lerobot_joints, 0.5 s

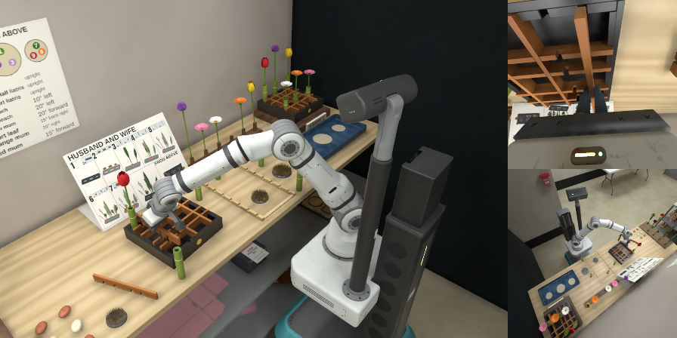R joints -55 31 84 -28 50 -115, 503 490 92, 46 4 -89, -9 100 0, 7. Torso joints 296. Base. Camera -425 988 1034, 56 -59 -58, -74 -67 -2
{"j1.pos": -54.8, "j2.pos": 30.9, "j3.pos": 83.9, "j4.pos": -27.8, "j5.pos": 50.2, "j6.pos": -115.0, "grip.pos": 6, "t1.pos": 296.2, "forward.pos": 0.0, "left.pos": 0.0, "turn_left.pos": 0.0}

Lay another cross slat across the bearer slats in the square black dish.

{"j1.pos": -54.4, "j2.pos": 32.1, "j3.pos": 84.7, "j4.pos": -27.8, "j5.pos": 48.1, "j6.pos": -114.5, "grip.pos": 0, "t1.pos": 296.2, "forward.pos": 0.1, "left.pos": 0.0, "turn_left.pos": 0.0}
